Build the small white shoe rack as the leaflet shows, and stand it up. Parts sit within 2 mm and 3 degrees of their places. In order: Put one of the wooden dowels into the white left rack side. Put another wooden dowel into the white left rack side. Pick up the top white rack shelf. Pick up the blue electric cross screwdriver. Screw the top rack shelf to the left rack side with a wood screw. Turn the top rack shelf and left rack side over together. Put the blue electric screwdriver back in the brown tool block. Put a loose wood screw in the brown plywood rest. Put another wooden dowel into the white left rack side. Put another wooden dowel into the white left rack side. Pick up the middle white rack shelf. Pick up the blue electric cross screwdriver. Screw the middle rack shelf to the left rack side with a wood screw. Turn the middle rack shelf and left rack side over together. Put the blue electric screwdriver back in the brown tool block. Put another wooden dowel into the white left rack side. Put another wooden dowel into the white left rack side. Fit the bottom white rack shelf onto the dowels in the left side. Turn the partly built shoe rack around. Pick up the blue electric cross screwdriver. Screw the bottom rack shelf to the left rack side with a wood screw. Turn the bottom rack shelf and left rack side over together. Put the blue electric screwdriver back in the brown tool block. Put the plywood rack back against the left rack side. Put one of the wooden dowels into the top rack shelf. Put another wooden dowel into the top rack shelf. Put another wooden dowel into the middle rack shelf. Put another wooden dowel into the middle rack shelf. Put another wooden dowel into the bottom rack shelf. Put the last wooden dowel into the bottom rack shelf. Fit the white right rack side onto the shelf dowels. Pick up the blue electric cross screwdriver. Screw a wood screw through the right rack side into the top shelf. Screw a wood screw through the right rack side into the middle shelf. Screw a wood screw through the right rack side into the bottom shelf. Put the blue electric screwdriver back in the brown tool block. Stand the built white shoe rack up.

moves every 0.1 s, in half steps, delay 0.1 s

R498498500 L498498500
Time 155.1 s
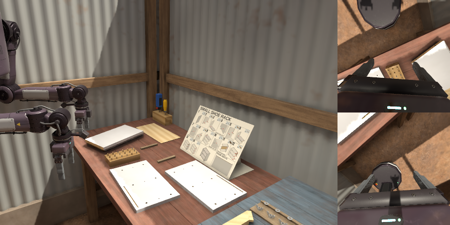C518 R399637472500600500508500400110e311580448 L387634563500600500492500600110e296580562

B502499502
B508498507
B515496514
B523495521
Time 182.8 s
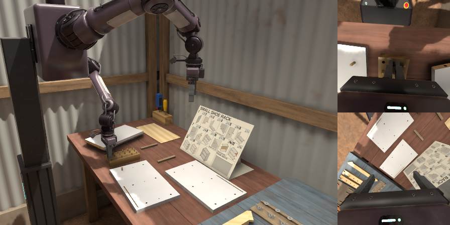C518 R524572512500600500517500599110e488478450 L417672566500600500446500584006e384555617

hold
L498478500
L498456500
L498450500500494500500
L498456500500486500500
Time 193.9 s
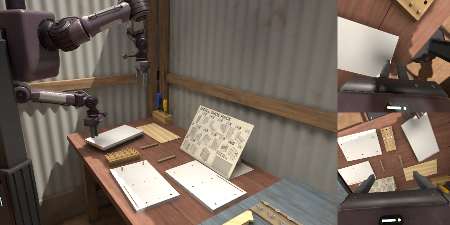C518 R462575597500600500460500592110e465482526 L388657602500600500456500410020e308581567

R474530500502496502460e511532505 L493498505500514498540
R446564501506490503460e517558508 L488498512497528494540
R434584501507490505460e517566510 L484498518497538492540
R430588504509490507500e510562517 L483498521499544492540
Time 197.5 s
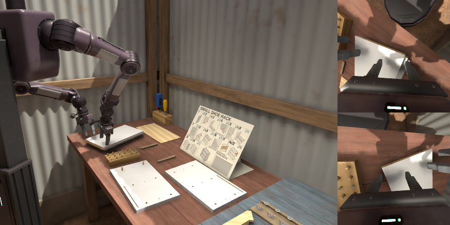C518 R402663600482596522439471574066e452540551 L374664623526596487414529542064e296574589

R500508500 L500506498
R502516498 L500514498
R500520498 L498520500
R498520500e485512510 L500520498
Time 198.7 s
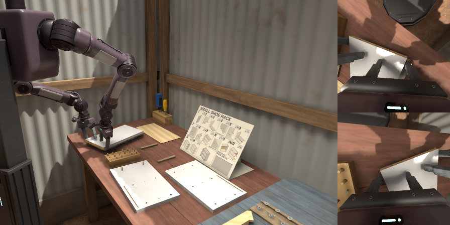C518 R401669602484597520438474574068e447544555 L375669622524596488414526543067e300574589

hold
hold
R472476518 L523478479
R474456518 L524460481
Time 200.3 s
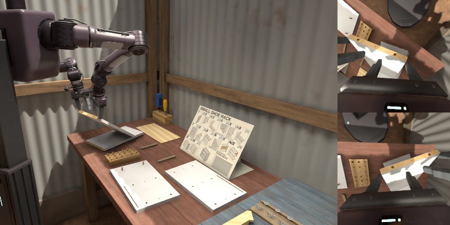C518 R396616596483596520438474573069e464515545 L371616617525596489414527543067e283556611

R481402523514502512500 L524406481490500485500e490428548
R493406537514502512500 L536410497490500485500e504426544
R506416556514502512500 L551422515488500486500e520426540
R518430570512504514500 L561436530488498486500e531426536
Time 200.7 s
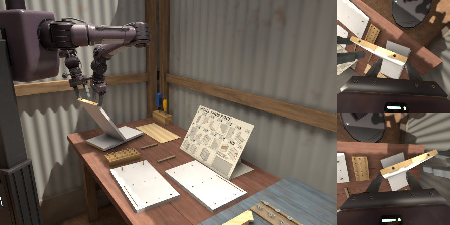C518 R398600598482595524438470572068e466508540 L373600619527595487415530544069e282543619

R527446579512504512500 L570452539e540430529
R530456585514502512500 L575462544492498487500e547432522
R532464586 L577468548492500485500e557434516
R532468586514502510500 L575474548e562448508
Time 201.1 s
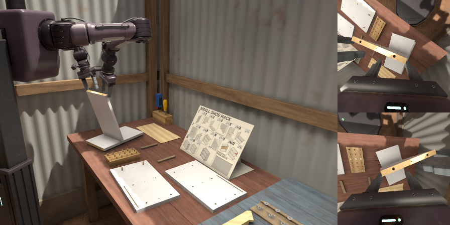C518 R410591613479594525439467572068e467503538 L385590634530594485416534542068e293521627

R526476583 L571482545e571470500
R521482576 L566488537
R511486563 L556492525
R503488550 L546496512
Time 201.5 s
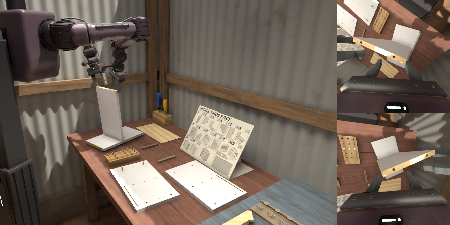C518 R420589626479594527440466572067e465502542 L395588647531594484416535542068e306515626

R492490531 L529502494494512489500
R486492516509500509500 L514510482495524491500
R485494508 L505520479495528491500
R489496506 L501524482493528493500
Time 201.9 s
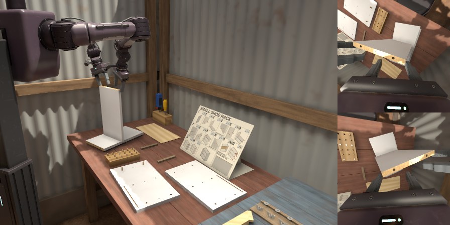C518 R422589628477593528440464572066e465503542 L396589648530593480423536553067e312514625

R491496505 L500524484493524495500
R492498503 L503520490495518495500e523500491
R492498503505500503510e500498500 L501512490
R490498503502500502500e499494504
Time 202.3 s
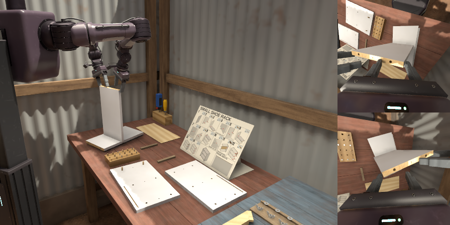C518 R423589628476592530441462571065e466503540 L396592647529592474431539561066e315513624

Re499502506
hold
hold
hold
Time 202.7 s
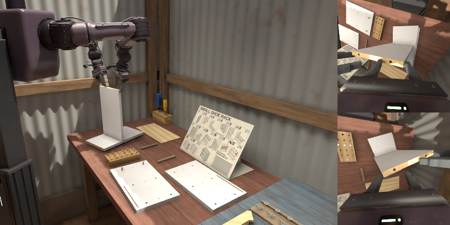C518 R423589628476593529441462571065e466503541 L396592647529592474431539562066e315513624

L501506490
R492498503502500502497
hold
hold
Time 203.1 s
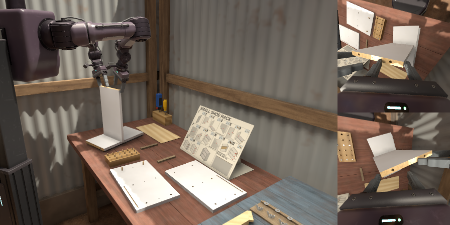C518 R422588628476592530441461571076e466503541 L396592647529592474432539562066e315513624

hold
R499490496 L495508495500502500500
R503480494502502502500 L492508497
R505472491500510500500
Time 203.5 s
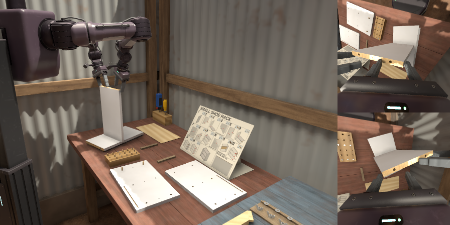C518 R423587627475592530442461571065e467502539 L396592647529592473433540562066e315513624

R503472492494520501475 L490508497
R499480496488534500500
R496492499484546500500
R492500499482556500500
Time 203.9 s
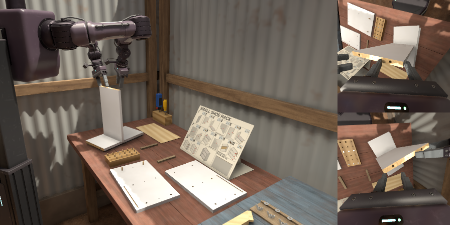C518 R424583626482594528461467586040e466501540 L396592647530592473433540562066e314513624

R492504497480562499500e478490543
R491502495480564499500
R493500495480564499500
R491502495480562499500e469494551
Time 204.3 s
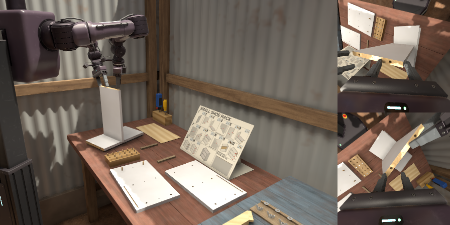C518 R423584626494598519506481598040e461500549 L396592647530591473433540562066e314513624

R490504497480560499500e461470552
R490502497482554500500e460464546
R490500497484548500500e463468537
R488500498486542500500e465486537
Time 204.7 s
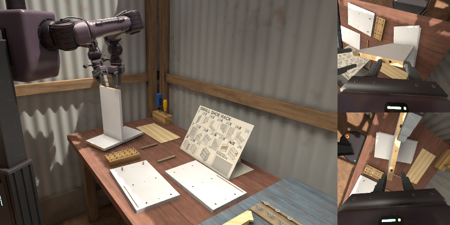C518 R421585625499600507546494589040e454493558 L396592647530591473433540562066e314513624

R482504504488536500500e465494537
R468514519492524499500e456496544
R458524530496512499500e450506549
R469546521
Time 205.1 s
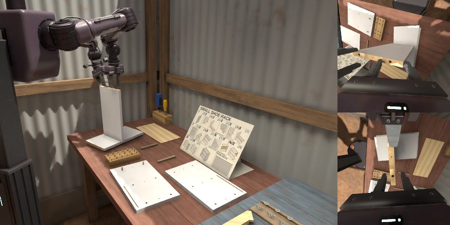C518 R415588629500600500562500578040e445492566 L396592647530592473433540562066e314513624

R487564506
R498570498
R500566498
R500554498
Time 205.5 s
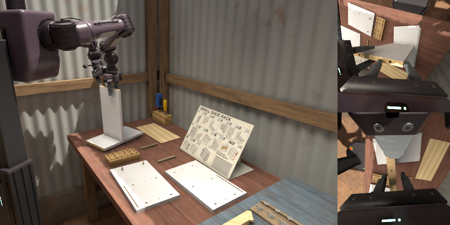C518 R414600630501600500562500578040e443499569 L396592647530591473433540562066e314513624

R498538498502500500460
R496520499
hold
hold
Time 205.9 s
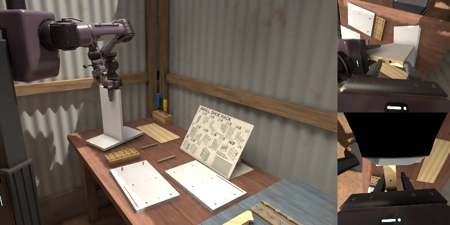C518 R414608630501600500562499578040e443504570 L396592647530591473433540562066e314513624

hold
R500498498
hold
hold
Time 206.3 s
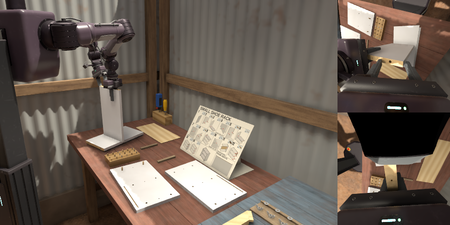C518 R414608630501600501562499578016e443504570 L396592647530592473433540562066e314513624

hold
hold
L486496502
L479484509
L470472516e492474503
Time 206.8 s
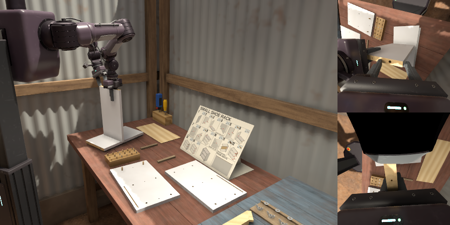C518 R414608630501600501562499578016e443504570 L395592647529592473432540562065e314513624

R497496496 L461466522e486464504
R495484497 L450460531e484458502
R495468495 L448460533e486462502
R492448489 L465474521e500480498
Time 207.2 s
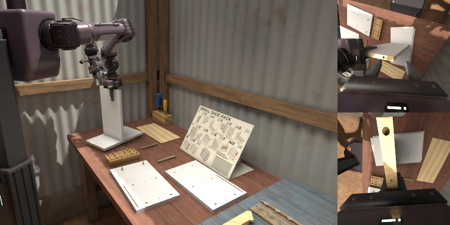C518 R414607630501600499562500578016e443503570 L386584655529592474432539562065e307504626

R489432475 L486490502e510496499
R479428452 Le514500498
R475428433
R471428423e523456464
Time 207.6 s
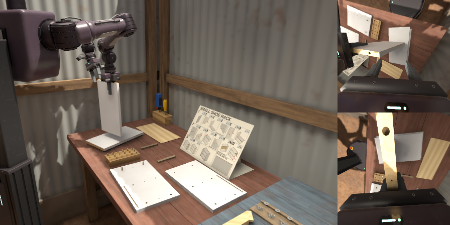C518 R411595625501600500562499578016e447497566 L384582657529592473432539562065e306502626

R469428423e519450463
R467430424e513444462
R468434430e507448465
R480458456e501468480
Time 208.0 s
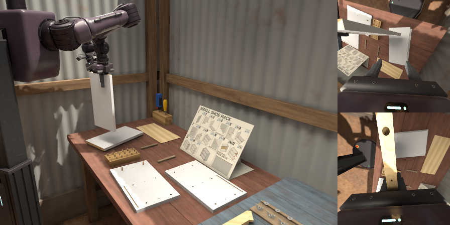C518 R405579606501600500562499578016e452483555 L384582656529592473432539562065e307502626

R492484485
R498496498 L498500498
hold
hold
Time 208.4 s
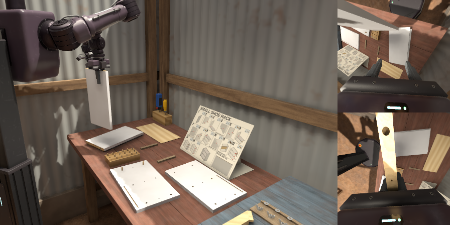C518 R403576603501600500562499578016e452481554 L384582656529592473432539562065e307502626

hold
L495496493
R495494495502500502500 L495496491
R495494497
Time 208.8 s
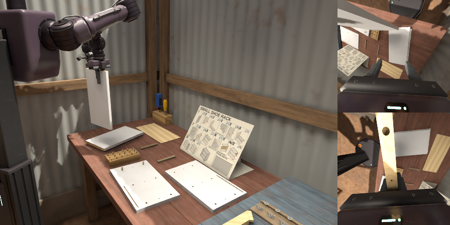C518 R403576603501600500562499578016e452481554 L384582657529592474432539562065e306502626

hold
L497500496
hold
B501500499
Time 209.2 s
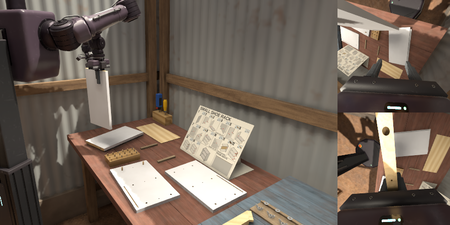C518 R403576603501600500562499578016e452482554 L383582656529592473432539562065e306502626

B503502494
B506504486
B509506477
B513508468
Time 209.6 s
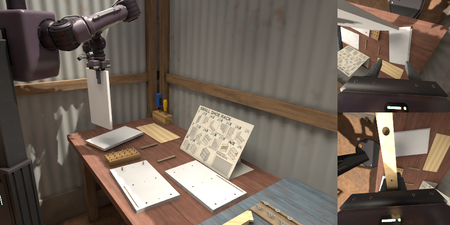C518 R405575602501600500565499576016e453482552 L387582656528592473434539564065e310502630

B516511460
B520512453
B523514446
B525515440
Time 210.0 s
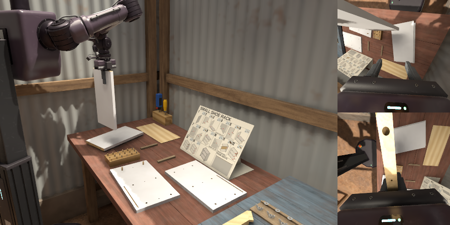C518 R414576602501600500574499567016e456482545 L403582658524592469443539572065e325502643

B527516435
B529517430
B531519426
B533519423
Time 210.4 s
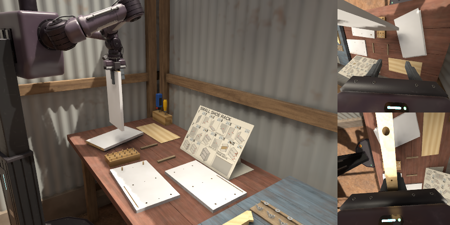C518 R427576600501600500585499553016e457482537 L426582657518592465457539581065e343502654

B534519420
B534520419
B535520419
B535520419
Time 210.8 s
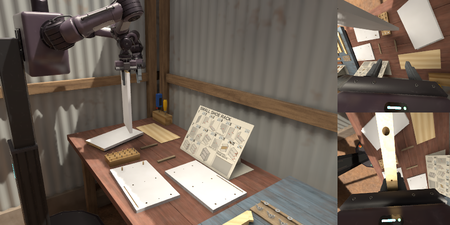C518 R445576592501600500596499528016e457482522 L459582647508592462480539590065e383502667

B534519420
B532519423
B531518426
B529517430
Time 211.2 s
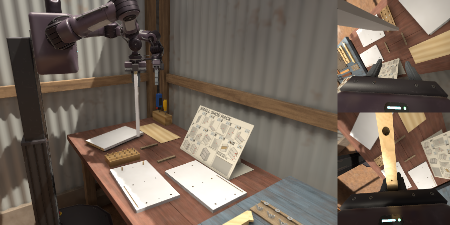C518 R457576583501600500600499507016e455482513 L483582633500592461500539592065e408502669

B527516435
B525515440
B523514446
B519512454
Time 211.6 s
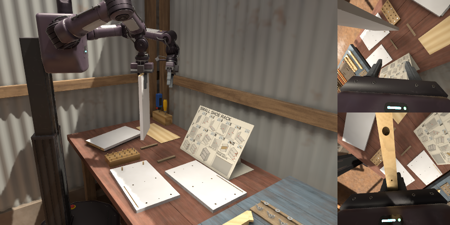C518 R466576571501600499599499487016e450482503 L502582615492592462518539590065e436502666

B516510461
B513508469
B510507477
B506504485
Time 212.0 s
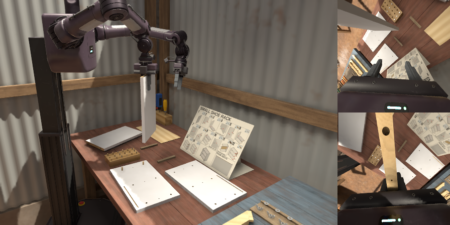C518 R471576563500600499597499474016e446482497 L513582602487592463530539587065e455502661

hold
hold
hold
hold
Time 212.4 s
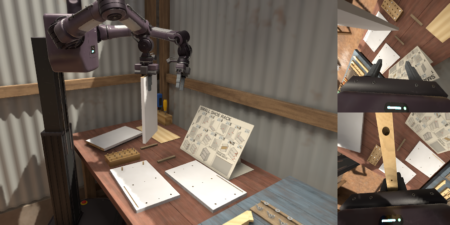C518 R472576562500600499596499472016e445482497 L514582600487592463532539586065e456502660

hold
hold
R498498500 L496502501
R496510501e502516502 L494514501e503518490
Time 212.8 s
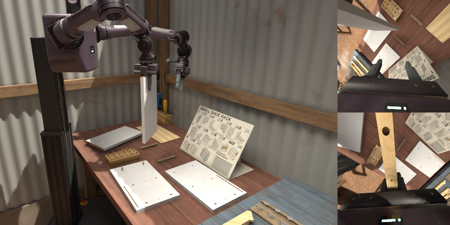C518 R472576562500600499596499472016e445482497 L514582600486592463532539586065e456502660

R494526501e503530504 L494530501e503534490
R496540501e505542505 L494544501e502544488
R498536502e503540504 L496538501e502540488
R498532502e500538502 L496536501e503538490
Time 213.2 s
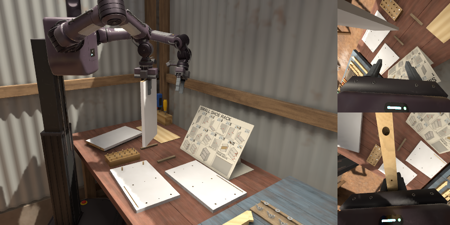C518 R472583561500600499596499472016e446489497 L513590600486592463532539586065e456510660

R496532501e500540502 L496536501e503540490
R494528501e500538500 L494532501e503538490
R496512501e498528500 L494516501e501528490
hold
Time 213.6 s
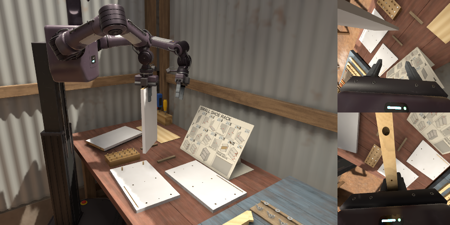C518 R471591562500600499596500472016e446497497 L514597600486592463532539586065e456517660

hold
hold
hold
L492502517499512494505
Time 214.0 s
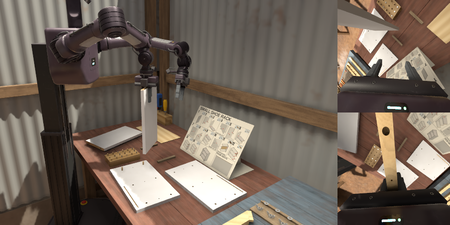C518 R472591562500600499596499472016e445497497 L514597600487592463532539586065e456517660

L487504534497528490500
L483506555496538486500
L481506567497546480500
L477508580497554478500
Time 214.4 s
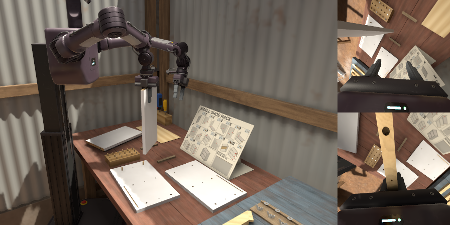C518 R472591561500600499596499472016e445497497 L512598606486592464549538578070e455516665

L474510586497558478500
L476512588499560476500e476478546
L476512588499560476500e475476540
L476510586499560478500
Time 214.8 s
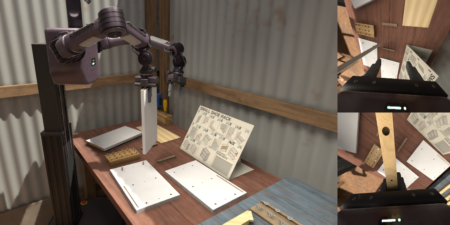C518 R472591562500600499596499472016e445497497 L508601625488594468583527549070e449512678

L476510586501560480500
L476512588501560480500e478494531
L478512588501562480500e477508536
L476512586501562482500e476510534
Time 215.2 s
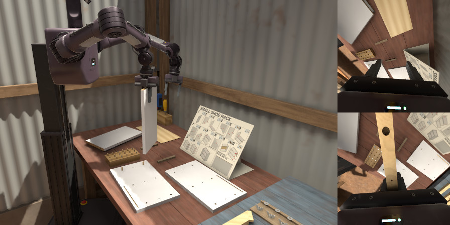C518 R472591562500600499596499472016e445497497 L503604647490596473599510500070e441509690

L476510586501562482500e476512532
L476510588501564482500e476512530
L476510586502564484500e476512528
L476510586502562486500e479514523
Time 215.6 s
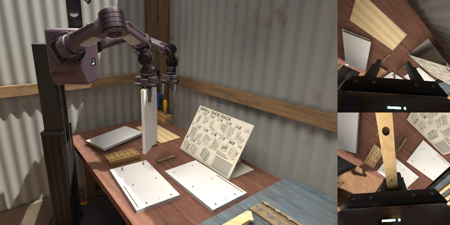C518 R472591562500600499596499472016e445497497 L498607666492597478589497454070e433511699

L478510586502562486500e479510521
L476510586502564486500e478506519
L478510586502564486500e478510519
L478510586504564487500e480510517
